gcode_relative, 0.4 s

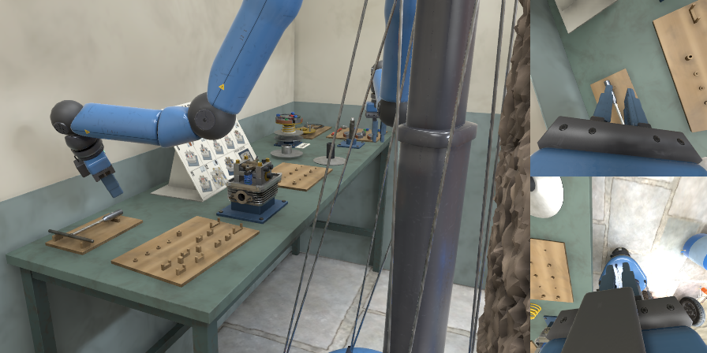R 284 -488 135, 0 0 -100, -81 -58 0, 16. L 525 373 116, 16 -47 -87, -92 24 -30, 24. Base. Camera -498 917 484, 65 -70 -30, -73 -68 0

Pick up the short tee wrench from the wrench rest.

T1 G91 G1 X0.0 Y0.0 Z0.0 A0.0 B0.0 C0.0 S15.0
T2 G91 G1 X17.8 Y33.0 Z-9.9 A-3.8 B13.0 C22.2 S23.6
